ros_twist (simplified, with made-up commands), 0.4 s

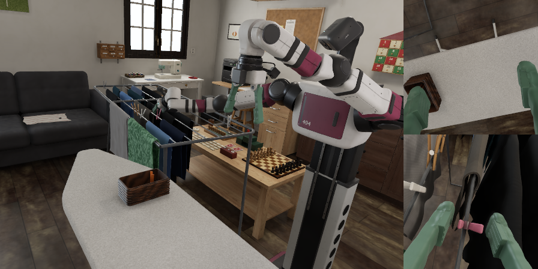R 323 -820 997, -8 -80 -59, -99 10 0, 39. L 527 -15 1218, 0 0 -100, 0 100 0, 100. Camera 1081 482 1413, -60 -72 -34, -78 61 8

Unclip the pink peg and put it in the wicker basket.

right_twist: {linear: {x: 0.001, y: -0.006, z: -0.011}, angular: {x: 0.00, y: 0.00, z: 0.00}}
right_gripper: {position: 0.039}
left_twist: {linear: {x: 0.000, y: 0.000, z: 0.000}, angular: {x: 0.00, y: 0.00, z: 0.00}}
left_gripper: {position: 0.100}
